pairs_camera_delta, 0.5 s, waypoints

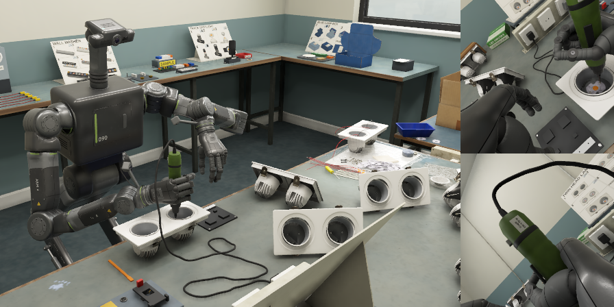R -110 71 1449, 87 -30 40, 42 1 -91, 0, tips 19 34 120, 19 43 117, 6 45 79, -10 40 76, -23 40 71. L -74 70 1576, -8 94 33, -53 -32 79, 57, tips 15 -10 125, 23 -82 125, 6 -83 125, -10 -40 66, -21 -39 60. Base. Camera 1572, 1 -93 -37

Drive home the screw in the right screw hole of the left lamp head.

R: position x=+1 y=+3 z=+1 rotation rx=-0.3 ry=-0.1 rz=+0.4 thumb thumb_x=+1 thumb_y=+25 thumb_z=-10 index index_x=+1 index_y=-6 index_z=-3 middle middle_x=+0 middle_y=-1 middle_z=-6 ring ring_x=+0 ring_y=+0 ring_z=-10 little little_x=+2 little_y=-1 little_z=-12 | L: position x=+0 y=+0 z=+0 grip=+1 thumb thumb_x=+0 thumb_y=+0 thumb_z=+0 index index_x=+0 index_y=+0 index_z=+0 middle middle_x=+0 middle_y=+0 middle_z=+0 ring ring_x=+0 ring_y=+0 ring_z=+0 little little_x=+0 little_y=+0 little_z=+0 | base forward=+0 left=+0 turn_left=+0.0
